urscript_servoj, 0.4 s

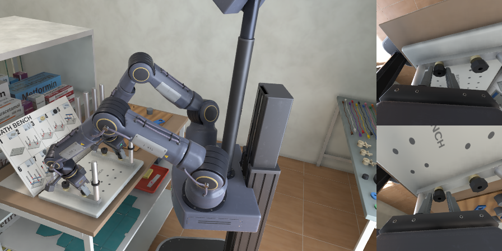R joints -30 61 -38 98 -5 46 -42, 427 -229 789, -25 -31 -92, 78 -63 1, 36. L joints -12 66 -8 71 9 58 56, 523 34 788, -25 -31 -92, 77 -63 0, 31. Torso joints 504. Base. Camera 188 979 1618, -5 -88 -47, -100 1 8
servoj([-0.5182, 1.0702, -0.6714, 1.7129, -0.0842, 0.8108, -0.7265]) # right
rq_move(173) # right
servoj([-0.2144, 1.1590, -0.1324, 1.2367, 0.1535, 1.0110, 0.9758]) # left
rq_move(183) # left
set_torso([0.504])
set_base([0.000, 0.000, 0.0000])

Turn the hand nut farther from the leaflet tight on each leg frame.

servoj([-0.3628, 1.0758, -0.7314, 1.5746, 0.2887, 1.0498, -0.2663]) # right
rq_move(195) # right
servoj([-0.2835, 1.3237, -0.0656, 0.9392, -0.1634, 1.3791, 0.3662]) # left
rq_move(194) # left
set_torso([0.502])
set_base([0.000, 0.000, -0.0005])
